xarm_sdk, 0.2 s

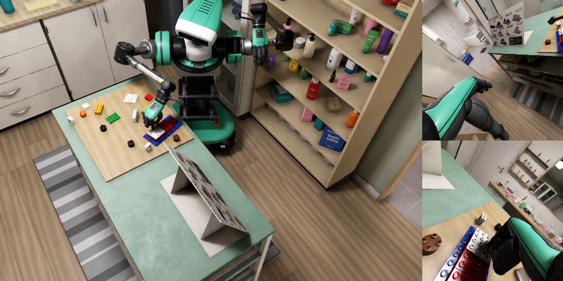R 669 -234 54, 15 -15 -98, 72 -67 21, 0, tips 21 44 80, 18 47 124, 6 44 74, -10 40 66, -22 39 60. L 423 279 279, 1 0 -100, -100 0 -1, 96, tips 15 12 123, 21 -106 124, 4 -106 125, -13 -107 122, -28 -104 102. Base. Camera 1857 -52 1412, -63 6 -78, 7 100 1
right.set_servo_cartesian([669.0, -234.1, 53.7, 167.8, 0.2, 47.1])
right.set_gripper_position(0)
right.move_thumb(21.3, 43.8, 80.4)
right.move_index(17.6, 46.6, 124.2)
right.move_middle(6.2, 43.9, 74.3)
right.move_ring(-10.1, 40.0, 66.3)
right.move_little(-22.3, 38.7, 59.7)
left.set_servo_cartesian([423.5, 278.7, 279.1, -179.5, 0.2, -89.9])
left.set_gripper_position(850)
left.move_thumb(15.1, 12.1, 123.0)
left.move_index(21.1, -105.7, 124.2)
left.move_middle(4.0, -106.2, 125.3)
left.move_ring(-12.5, -106.9, 121.5)
left.move_little(-28.1, -104.4, 102.2)
base.move(0.0, 0.0, 0.0)

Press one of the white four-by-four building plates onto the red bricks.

right.set_servo_cartesian([666.9, -235.1, 51.6, 167.9, 0.3, 47.1])
right.move_thumb(21.3, 43.7, 80.7)
right.move_index(16.8, 49.1, 125.0)
right.move_middle(6.2, 43.9, 74.2)
right.move_ring(-10.1, 40.0, 66.2)
right.move_little(-22.6, 38.3, 59.3)
left.set_servo_cartesian([424.2, 278.6, 278.6, -179.6, 0.2, -89.9])
left.move_thumb(15.1, 12.0, 123.1)
base.move(-0.1, 0.0, 0.0)
